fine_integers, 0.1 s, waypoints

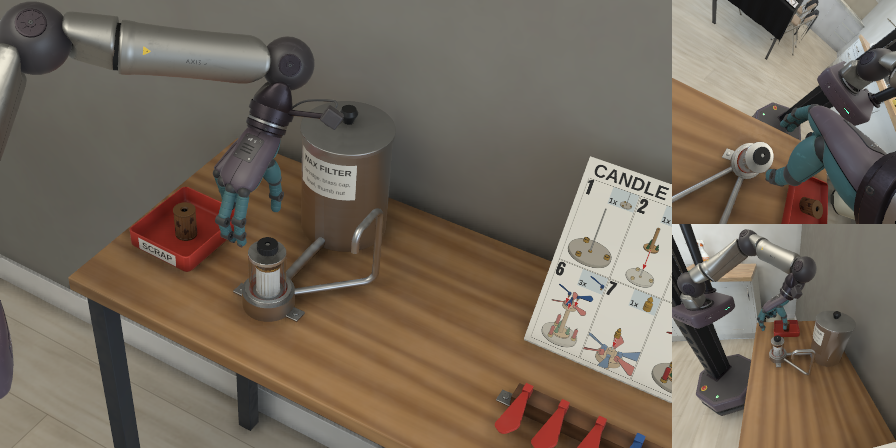R 536 -5 178, 6 -3 -100, -90 -43 -5, 73, tips 15 3 124, 24 91 126, 7 91 126, -10 41 63, -21 39 57. Base. Camera 96 -1059 1133, 37 67 -64, 89 -45 3
53576,-527,17843,-26431,16734,-1079,7337,1465,269,12431,2404,9098,12575,678,9115,12573,-959,4101,6335,-2141,3908,5668,0,0,0

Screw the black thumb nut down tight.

50710,-528,20389,-29403,10447,-2831,7378,1484,219,12441,2396,9182,12568,674,9141,12574,-958,4099,6528,-2138,3895,5810,0,31,1
